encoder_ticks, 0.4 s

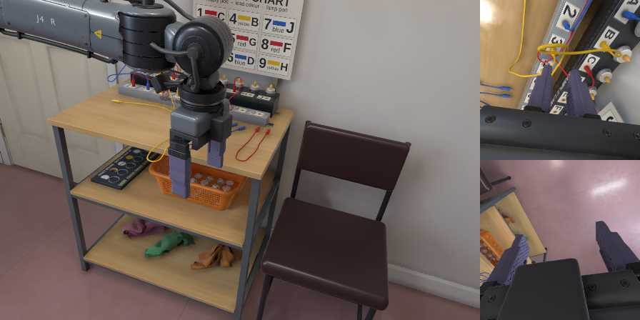R joints 19 -5 -16 71 2 -91 15, 524 -105 233, 0 0 -100, 0 -100 0, 94. L joints -12 84 -103 107 32 -32 102, -72 515 190, 5 20 -98, -39 90 17, 23. Torso joints 695. Base. Camera 779 -523 564, -34 78 -52, 89 45 9
2261,1987,1868,2857,2069,1017,2217,94,1912,3002,880,3264,2412,1681,3203,23,695,0,0,2048

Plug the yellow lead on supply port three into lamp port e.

2261,1987,1869,2858,2068,1017,2216,94,2036,3028,992,3303,1830,1731,3333,23,695,0,0,2048
